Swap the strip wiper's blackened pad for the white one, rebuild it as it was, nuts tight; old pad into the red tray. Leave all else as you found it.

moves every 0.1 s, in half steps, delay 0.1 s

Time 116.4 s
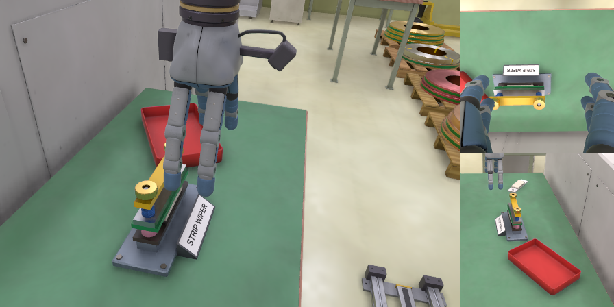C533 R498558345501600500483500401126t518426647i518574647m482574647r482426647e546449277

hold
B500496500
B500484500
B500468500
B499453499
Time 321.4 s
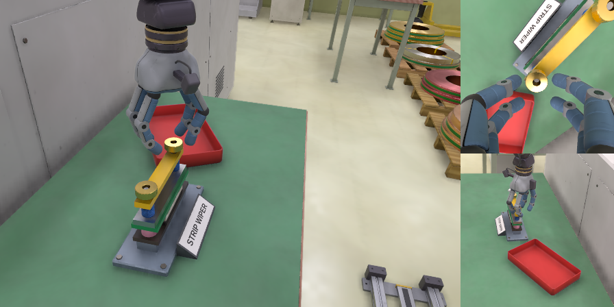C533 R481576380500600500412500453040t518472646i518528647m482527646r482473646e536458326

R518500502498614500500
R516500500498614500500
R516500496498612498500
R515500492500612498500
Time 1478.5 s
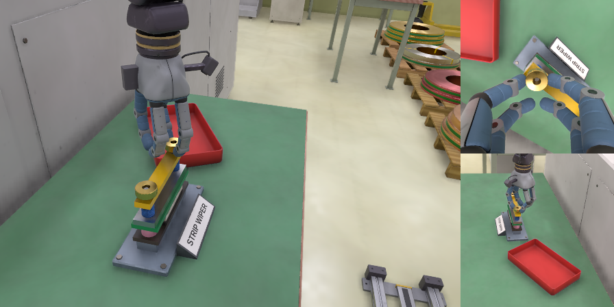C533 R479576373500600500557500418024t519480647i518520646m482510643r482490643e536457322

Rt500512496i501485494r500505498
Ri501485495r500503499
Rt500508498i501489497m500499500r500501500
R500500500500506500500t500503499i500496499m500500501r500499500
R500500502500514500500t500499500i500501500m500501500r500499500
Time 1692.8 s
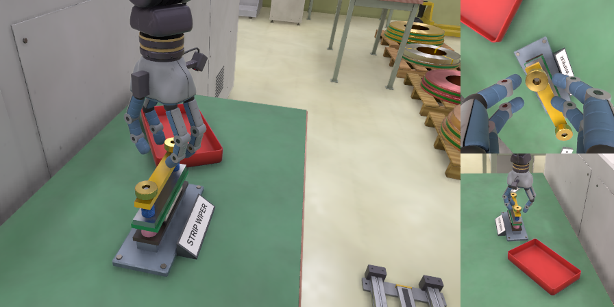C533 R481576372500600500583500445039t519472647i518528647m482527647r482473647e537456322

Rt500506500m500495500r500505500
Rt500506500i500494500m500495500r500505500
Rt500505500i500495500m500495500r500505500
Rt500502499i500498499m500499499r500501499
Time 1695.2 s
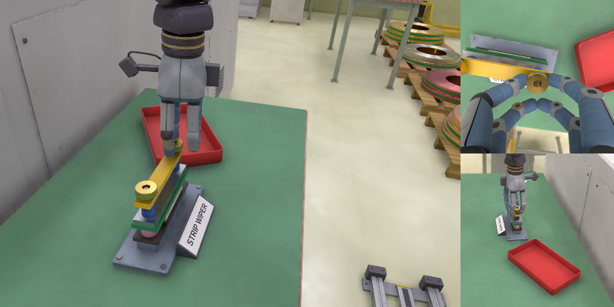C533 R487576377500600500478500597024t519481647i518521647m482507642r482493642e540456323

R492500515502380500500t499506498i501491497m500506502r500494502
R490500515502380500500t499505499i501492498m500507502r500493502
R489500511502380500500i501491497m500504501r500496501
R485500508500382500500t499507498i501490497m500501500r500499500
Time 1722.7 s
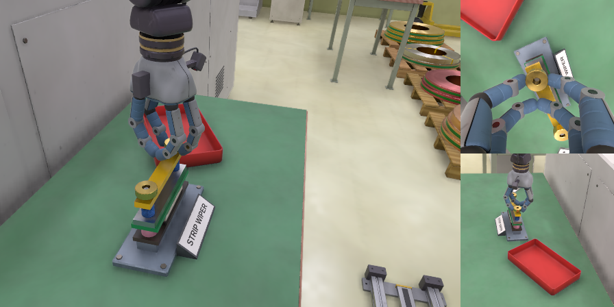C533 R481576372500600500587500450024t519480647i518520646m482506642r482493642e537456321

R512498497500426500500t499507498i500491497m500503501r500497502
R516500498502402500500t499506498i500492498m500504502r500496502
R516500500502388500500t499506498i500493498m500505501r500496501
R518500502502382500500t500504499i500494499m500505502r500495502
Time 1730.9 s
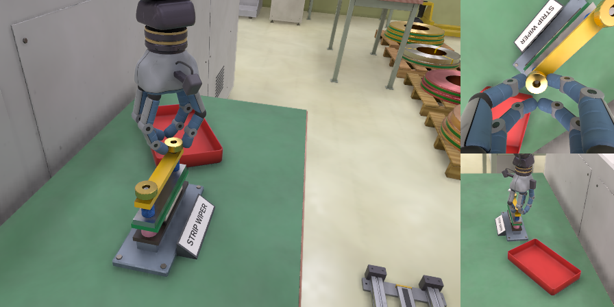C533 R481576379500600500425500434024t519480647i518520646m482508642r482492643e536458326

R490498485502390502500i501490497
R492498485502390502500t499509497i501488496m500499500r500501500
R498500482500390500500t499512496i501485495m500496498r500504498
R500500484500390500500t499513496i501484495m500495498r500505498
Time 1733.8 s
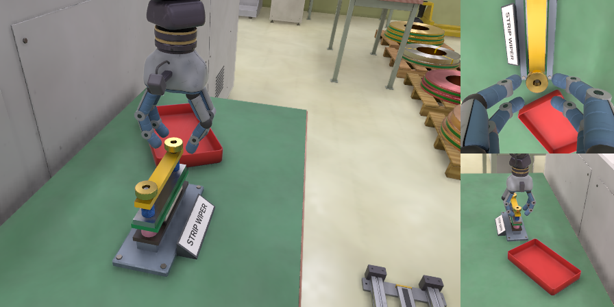C533 R484576380500600500403500526040t518471647i518528647m482528647r482472647e538457325

R515500488500616500500
R511500487500616500500
R506502485498616500500
R504500481498616500500
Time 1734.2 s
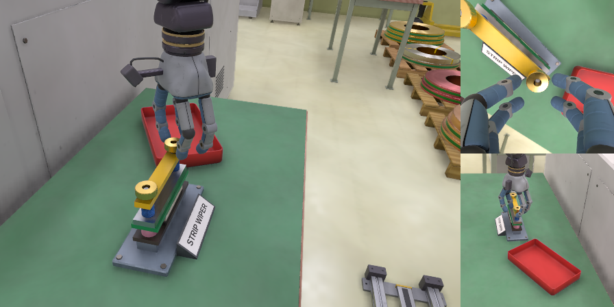C533 R487576378500600500453500588040t518471647i518528647m482528647r482472647e540456324

R500500482498616500500
R498500482500616498500
R494500485500616498500
R490500485498616500500
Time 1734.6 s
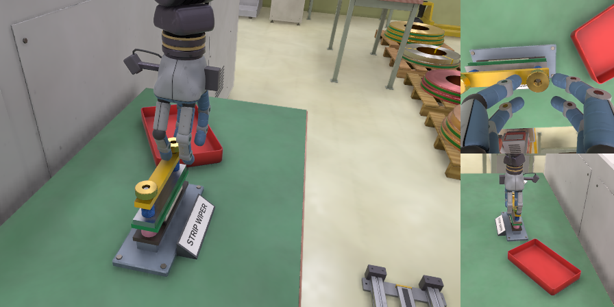C533 R488576374500600500531500595040t518471647i518528647m482528647r482472647e540455322

R486500487498616500500
R485500490500616500500
R483500494500616500500
R484500498500616500500
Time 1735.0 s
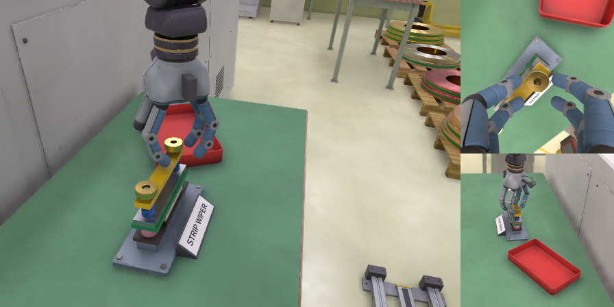C533 R485576371500600500594500533040t518471647i518528647m482528647r482472647e539455321

R482500500498616500500
R482500502498616500500
R486500504498592500500
R492500503500548500500
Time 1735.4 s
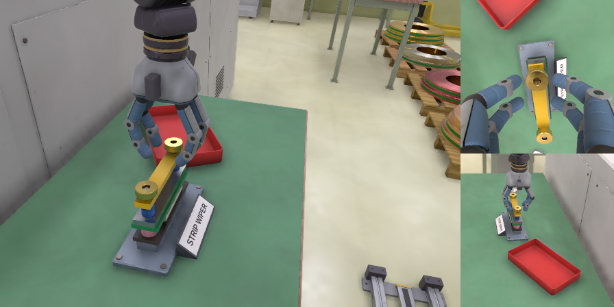C533 R481576372500600500589500455040t518471647i518528647m482528647r482472647e537456321

R498500502
hold
hold
hold
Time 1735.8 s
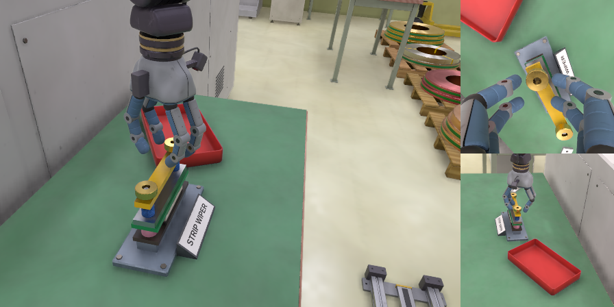C533 R481576372500600500583500445040t518471647i518528647m482528647r482472647e537456322

Rt500503500i500498500m500498500r500502500
Rt500506500i500495500m500495500r500505500
hold
Rt500506500i500495500m500495500r500505500
Rt500506500i500495500m500495500r500505500
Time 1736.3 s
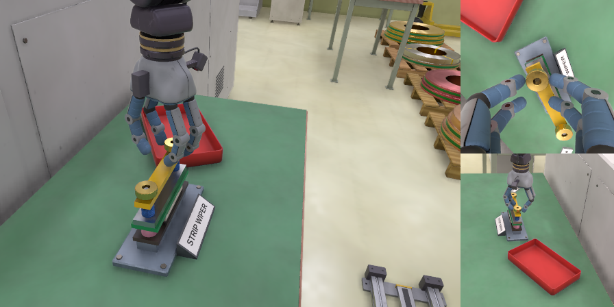C533 R481576372500600500583500445030t518478647i518523647m482523647r482477647e537456322

Ri500495500m500495500r500505500
Rt500503499i500495499m500496499r500504499
Rt500507496i500489496m500491496r500509496
Rt500511495i500484494m500487494r500513494
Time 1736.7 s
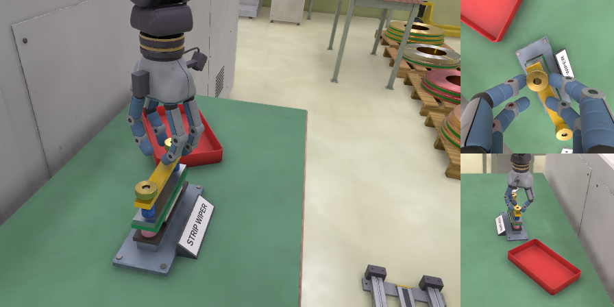C533 R481576372500600500583500445026t518480647i518521647m482517646r482483646e537456322

R502500498500492500500
R504500498500478500500
R506500497500458500500t500511496
R510498497500438500500m500499500r500502500
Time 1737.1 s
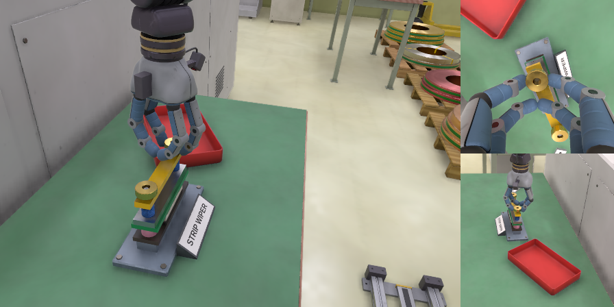C533 R481577372500600500589500454024t518480646i518520646m482507641r482493641e537456321

R514498496502414500500
R516498498502394500500
R518500502502384500500
R517500506500382500500
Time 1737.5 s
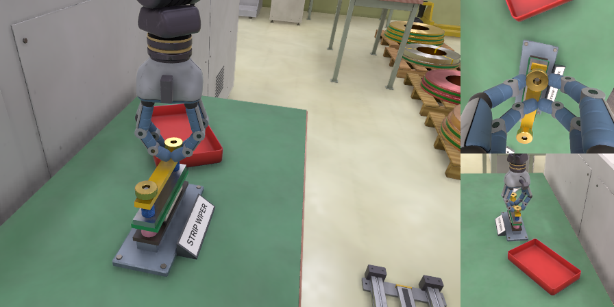C533 R484576371500600500597500524024t519480646i518521646m482508642r482493642e539455321

R515500508500382500500
R513500511500380500500
R510498515502380502500
R506500517502380500500
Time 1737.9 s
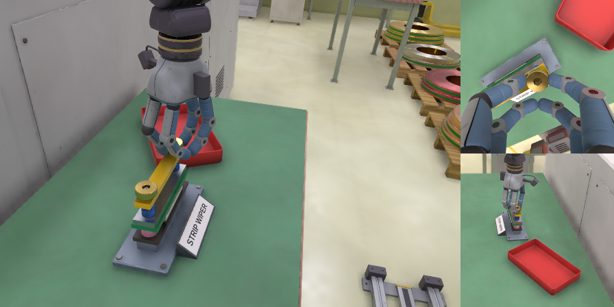C533 R487576374500600500548500588024t518481646i518521646m482508642r482493642e540455322

R504500518502382500500i500484494
R500500518500382500500
R500500516500380500500
R496500517500380500500
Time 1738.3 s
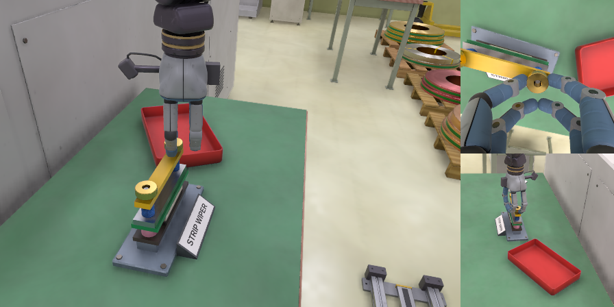C533 R487576377500600500478500598024t519481646i518521646m482508642r482493642e540455323

R492500515502380500500
R492500515502382500500
R485500510502380500500
R483498508500380500500
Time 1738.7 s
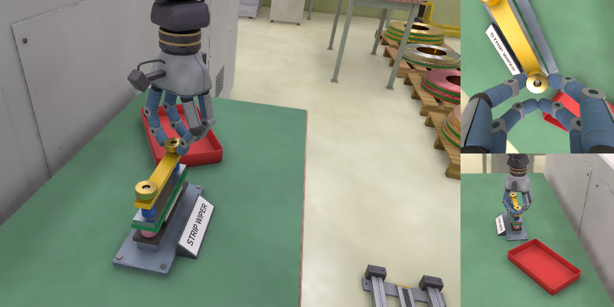C533 R485576380500600500408500540024t519481646i518520646m482508642r482493642e538457325

R482500504500380500500
R482500498500382502500
R482498498502382502500i501486496
R483500492502380500500i501486495
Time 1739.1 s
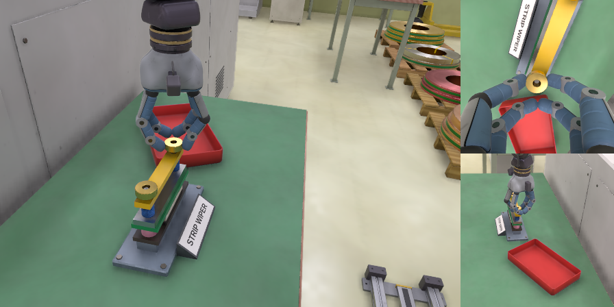C533 R482576380500600500408500460023t519480646i518520646m482508642r482493642e536458326

R485500492502380500500i502486496
R485500490502380502500i502486495
R490500483500382502500t499510497i502487496m500500501r500499500
R492498483500382502500t499511497i502486495m500498500r500501500
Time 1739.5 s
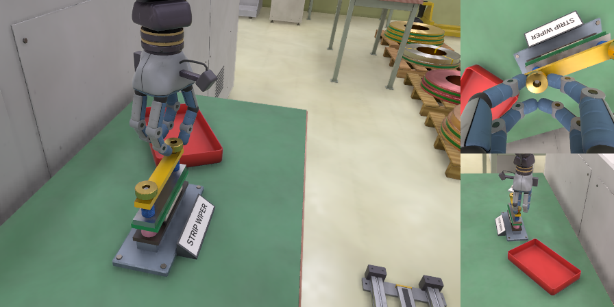C533 R479576377500600500467500405024t519480646i518520646m482508642r482493642e535458325

R498500480500382500500t499509497i502488496m500500501r500499500
R500500482502384500500t499511496i502487495m500499499r500501500
R502500484502402500500i502487495
R505500489500428500500i502487496r500501500
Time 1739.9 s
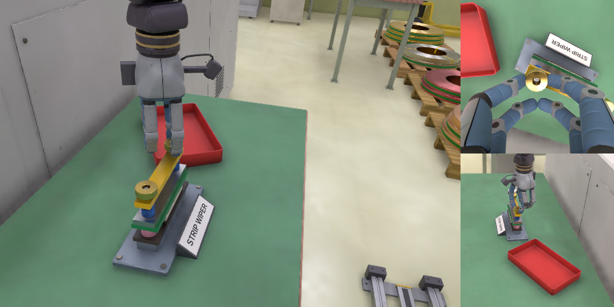C533 R479576374500600500543500410025t518479647i518520646m482507642r482493642e536457323

R503500494500460500500t500512496i502486496
Ri502486496m500499500
Ri502486495r500502499
Ri502487495
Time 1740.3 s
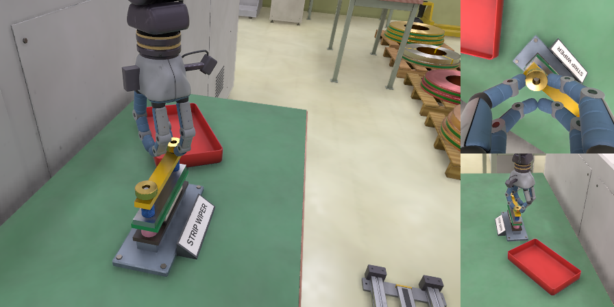C533 R480576373500600500558500418024t519480647i518519646m482507642r482493642e536457322

Rt499509497i502490496r500501499
R500500500500506500500t500503499i501497499r500500501
R498500502500514500500t500499500i500501500m500501500r500499500
R498500504500528500500
R497500506500544500500t500499500i500501500m500502500r500499500
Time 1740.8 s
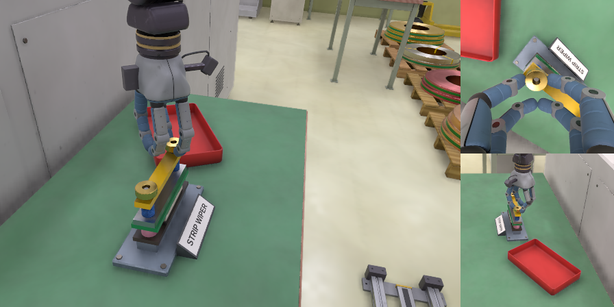C533 R479576374500600500549500413027t519478647i518521646m482508642r482492642e536457322

R497500510498574500500i500501500r500498500
R498500514498600500500t500497499i500503500m500503500r500496500
R500500518498616500500t500494499i500507500m500511502r500488502
R502500518500618500500t500493499m500515503r500485503
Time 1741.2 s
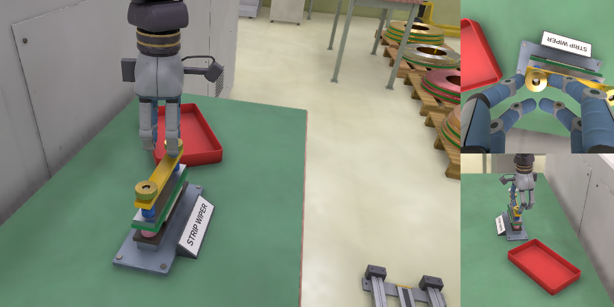C533 R479576376500600500488500401033t519475646i518524646m482512642r482488642e535458324

R506500517500618500500t500496501i500504501m500514504r500486504
R510500515500618500500t500500501m500510503r500490503
R514500513498620500500m500506502
R515500510498620500500r500497501
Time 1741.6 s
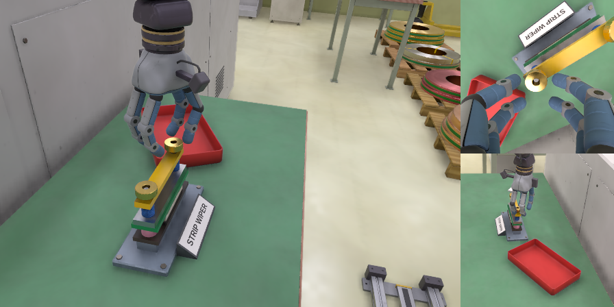C533 R481576379500600500419500442041t519471647i518528647m482526646r482474646e536458325

R517500506498618498500r500498500
R518502502498618498500m500501500
R518502498500618500500
R518500496500618500500
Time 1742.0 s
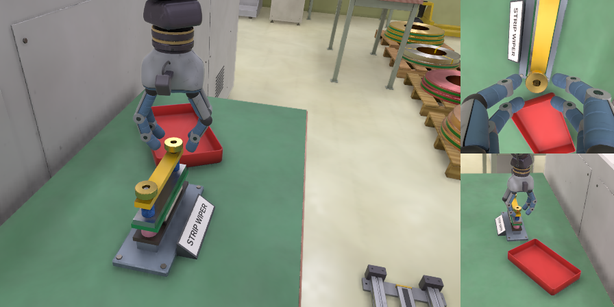C533 R484576380500600500402500521040t519472647i518528647m482528647r482472647e538457325

R515500492500618500500
R515500490498620500500
R511500487498620500500
R508500485498610500500
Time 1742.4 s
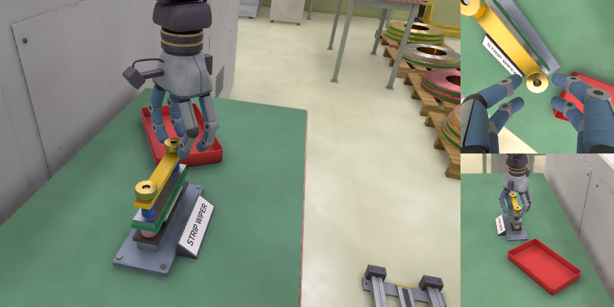C533 R487576378500600500450500586040t519472647i518528647m482528647r482472647e540456324

R505500489500572500500
hold
R500500500
hold
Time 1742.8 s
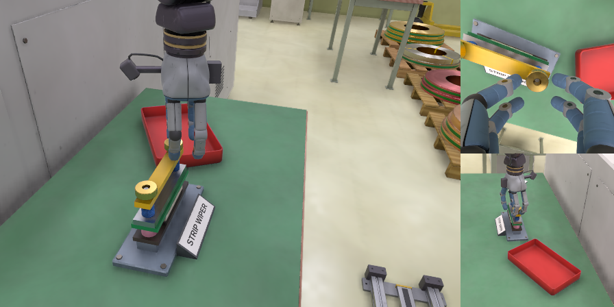C533 R488576377500600500479500598040t519472647i518528647m482528647r482472647e540455323

Rt500502500i500498500m500498500r500502500
Rt500506500i500494500m500495500r500505500
hold
Rt500506500i500494500m500495500r500505500
Rt500505500i500494500m500495500r500505500
Rm500495500r500505500
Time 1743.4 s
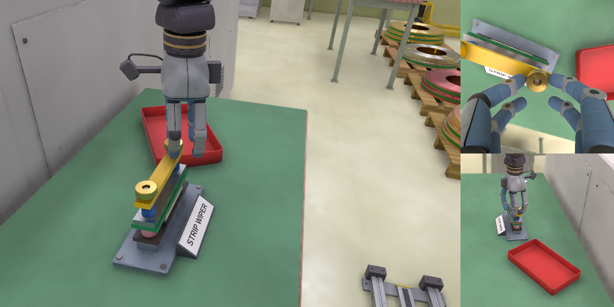C533 R488576377500600500479500598028t519479647i518522647m482523647r482477646e540455323

Rt500503499i500495498m500497499r500503499
Rt500507497i500489496m500492497r500508497
Rt500511496i500483494m500487495r500512495
R500500500500492500500t500512495i500483493m500487495r500512495
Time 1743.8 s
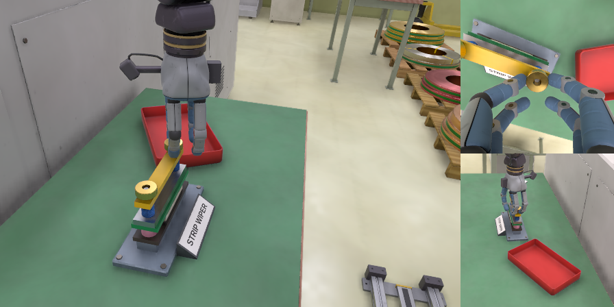C533 R488576377500600500479500598025t519480647i518521647m482516645r482484645e540455323

R498500502500478500500t499513495i500481493m500490496r500510496
R497500506500458500500r500505499
R495498509500438500500t499512496i500482494m500498500r500502500
R493498511500418500500t500511496i500483494m500499500r500500501
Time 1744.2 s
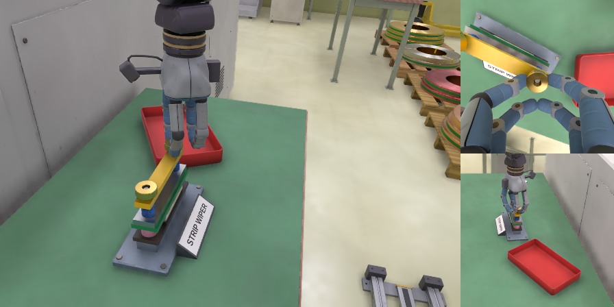C533 R487576377500600500460500592024t519481646i518520647m482506641r482493642e540456324

R493500513502402500500t500510497i500485495m500501501r500499501
R491500511502394500500t499509497i500487496m500502501r500498501
R487500508502392500500t499508497i500488496m500503501r500497501
R485500508500392500500t499507498i500490497m500504501r500496501
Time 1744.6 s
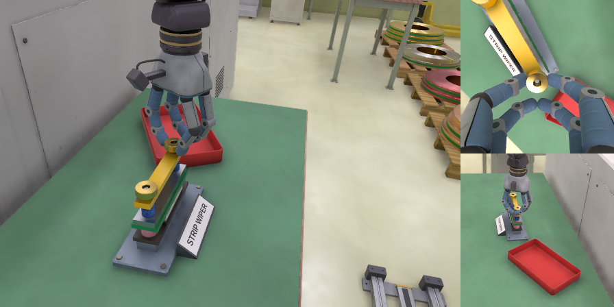C533 R486576379500600500416500555023t520481646i518520647m482507642r482492643e539457325

R485500506500390500500t499506498i500491497m500505501r500495501
R484500500502390500500t499507498i500490497m500503501r500497501
R484498500502392502500t499509497i500488496m500499500r500501500
R483500494500392500500t499510497i500487496m500497499r500503499
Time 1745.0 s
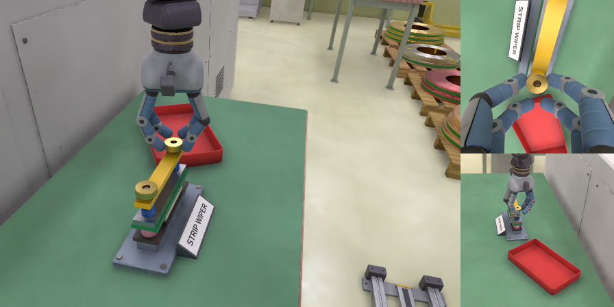C533 R482576380500600500404500473025t519480647i518521647m482512644r482487644e536458326

R485500492500392500500t499512496i500484495m500494498r500506498
R487500489502392500500
R490498485502392502500t499511496i501486495m500498499r500502499
R490498485500392502500t499510497i501488496m500502501r500499501
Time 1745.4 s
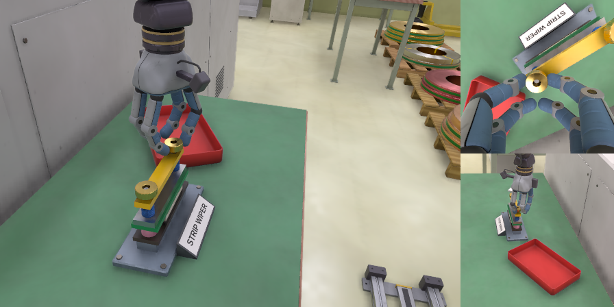C533 R480576378501600500440500420023t519480647i518520647m482507642r482492642e535458325

R492498485500392502500t499508498i501491498m500504502r500496502
R498500484500392500500t499508498i501492498m500505502r500495502
R498500484502394502500t499507498i501493498m500505502r500495502
R502500486502410500500t499506498i501495498m500505501r500495501
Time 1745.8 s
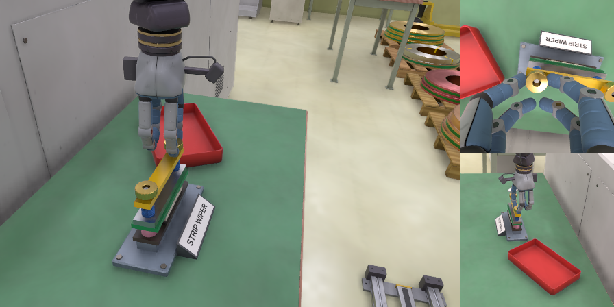C533 R479576375500600500511500401024t519480647i518520647m482510644r482489644e535458324

R505500489500432500500t499505498i501495498m500505501r500495501
R503500494500462500500i501494498m500503501r500497501
R502500498500484500500t500508497i501491497m500498499r500502499
Rt500511496i501487496m500492497r500507497
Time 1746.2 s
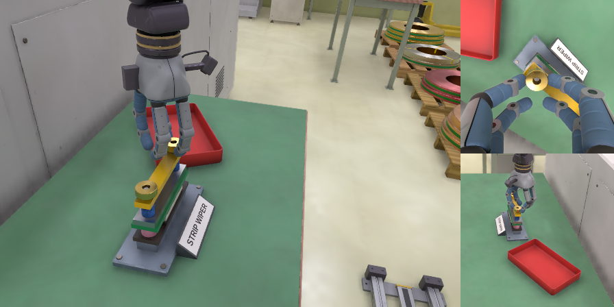C533 R480576373500600500558500418025t518479647i518520647m482516645r482484645e536457322

Rt500514495i501483494m500488496r500511496
R500500500500502500500t500510497i500487496m500493498r500507498
R500500500500506500500t500503499i500496499m500502501r500498501
R500500500500514500500t500499500i500501500m500508502r500493502
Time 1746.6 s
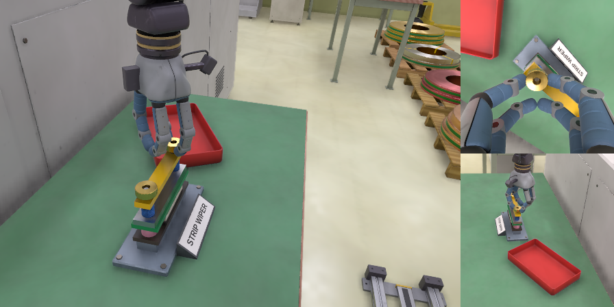C533 R480576373500600500558500418024t519480647i518520646m482507642r482492642e536457322

R498500502500528500500t500499500m500508502r500492502
R497500506500546500500t500499500i500502500m500506502
R497500512498574500500m500504501r500496501
R498500516498600500500t500497500i500504500m500505501r500496501
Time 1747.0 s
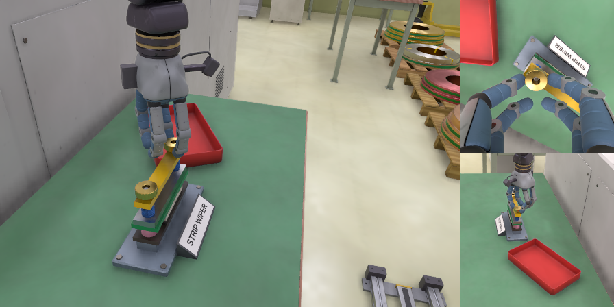C533 R479576374500600500536500407029t519477647i518522647m482515645r482485644e536457323

R500500516498612500500t500494499i500506500m500509501r500491501
R502500516500616500500m500510501r500490501
R506500517500616498500t500497500m500509501r500491501
R510502515498616498500
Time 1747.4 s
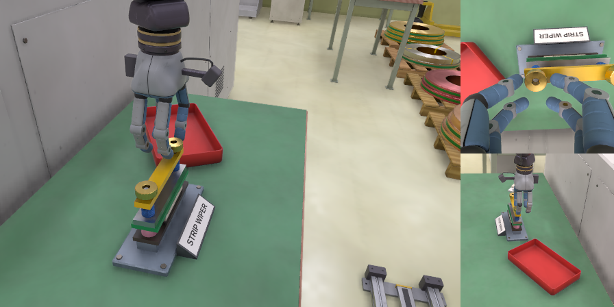C533 R479576377500600500470500405038t519472646i518527647m482522646r482478645e535458324

R514500513498616500500r500497501
R515500510500616500500
R515500506500616500500
R517502504500616500500
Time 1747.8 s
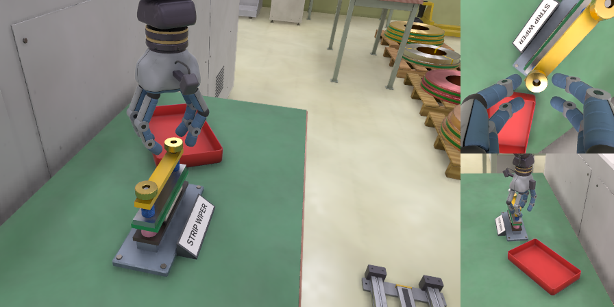C533 R481576380500600500410500457040t519472647i518528647m482527646r482472646e536458326

R518500500498616500500
R518500496498616500500
R515500492498616500500
R515500490500616498500
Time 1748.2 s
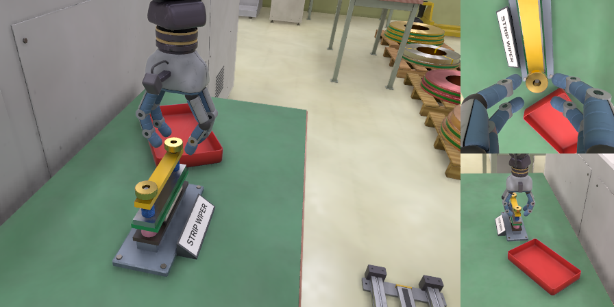C533 R485576380500600500411500545040t519472647i518528647m482527646r482472647e539457325

R511500489500616498500
R508500485500616500500
R506500483498616500500
R502500482498616500500
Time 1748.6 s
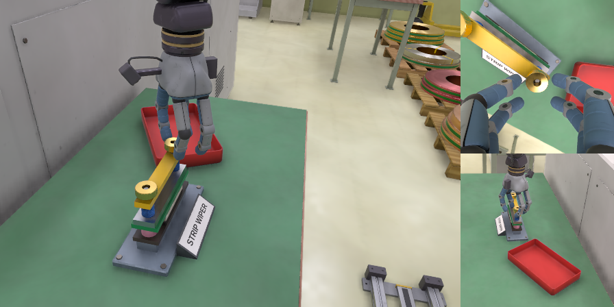C533 R488576377500600500471500596040t519472647i518528647m482527646r482472647e540455323

R498500482498616500500
R496500482500616500500
R492500485500616500500
R488500487500616500500
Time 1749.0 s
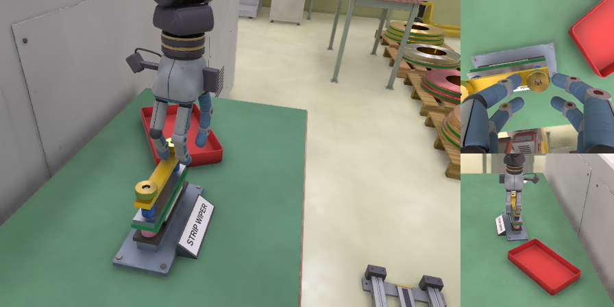C533 R487576373500600500550500587040t519472647i518528647m482527646r482472647e540455321

R487500489498616500500
R485500492498616500500
R483502496498616500500
R482500498498616500500
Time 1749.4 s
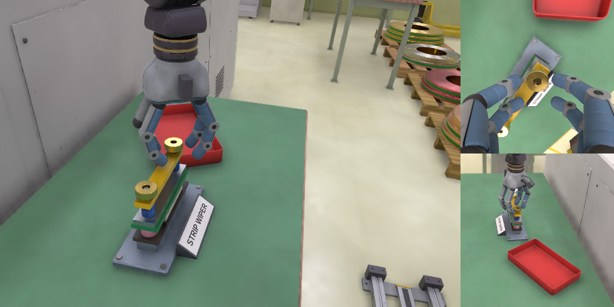C533 R484576371500600500597500523040t519472647i518528647m482527646r482472647e539455321

R482500502498616498500
R484500504500608498500
R490500503500570500500
R496500500
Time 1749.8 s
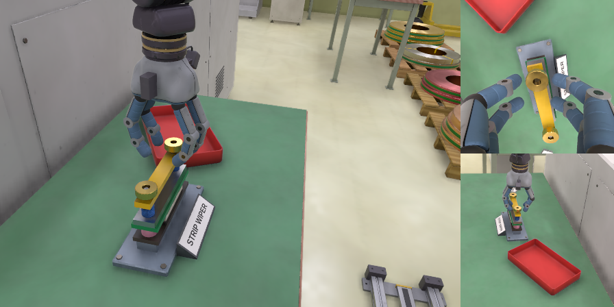C533 R481576372500600500590500456040t519472647i518528647m482527646r482472647e537456321

R500500500500506500500
hold
hold
Rt500503500i500498500m500499501r500502500
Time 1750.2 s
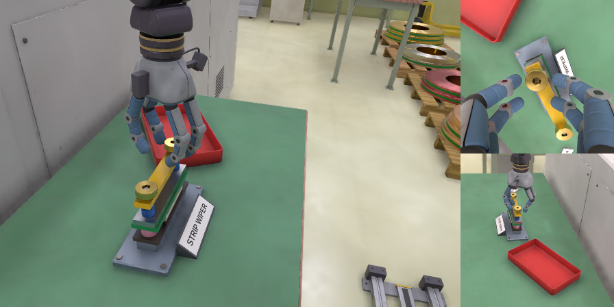C533 R481576372500600500583500444040t519472647i518528647m482527646r482472647e537456321

Rt500506500i500495500m500496501r500505500
Rm500496500
Rt500506500i500495500m500494500r500505500
Rt500505500i500495500m500494500r500505500
Rt500501500i500495500m500495500r500505500
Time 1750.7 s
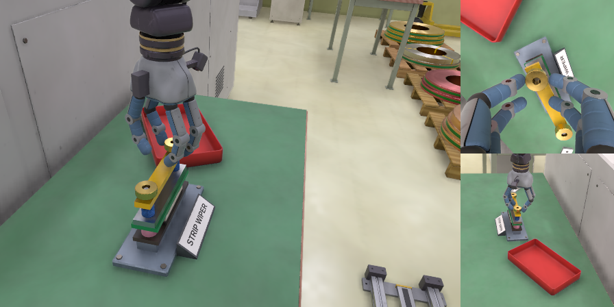C533 R481576372500600500583500444030t519478647i518523647m482524647r482477647e537456321

Rt500504499i500496499m500496499r500504499
Rt500508497i500490497m500492497r500509497
Rt500513495i500484494m500486494r500513494
Rr500512495
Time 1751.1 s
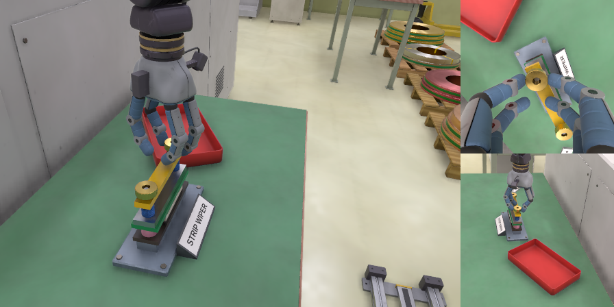C533 R481576372500600500583500444026t519479647i518521647m482517646r482483646e537456321

R500500500500498500500t500514495i500483493m500490496r500509496
R502500500500490500500i500483494m500496499r500504499
R504500500500478500500
R506500497500460500500t500513496m500499500r500502500
